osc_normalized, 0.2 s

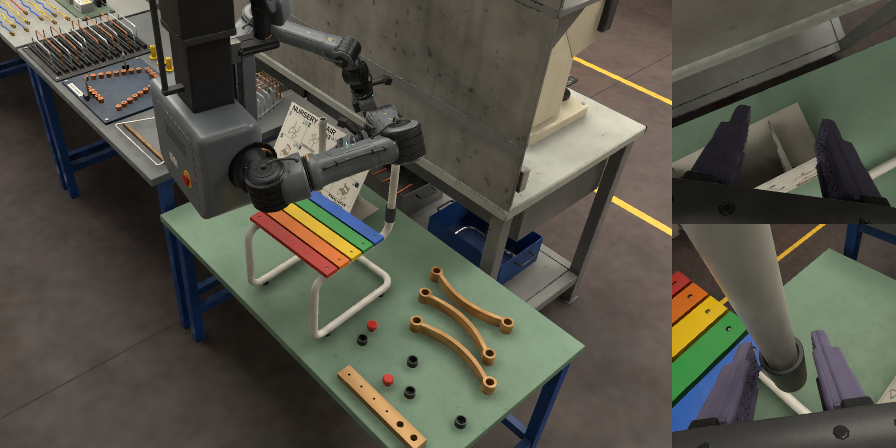R 353 28 341, -71 41 -57, 49 87 0, 45. L 640 155 324, 33 -16 -93, -41 -91 1, 55. Base. Camera -540 -1407 1593, 42 63 -66, 85 -53 3

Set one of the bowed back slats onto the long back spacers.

[0.095, -0.055, 0.046, 0.000, 0.000, -0.007, 0.04, 0.000, 0.000, 0.000, 0.000, 0.000, 0.000, -0.16, 0.000, 0.000, 0.000]
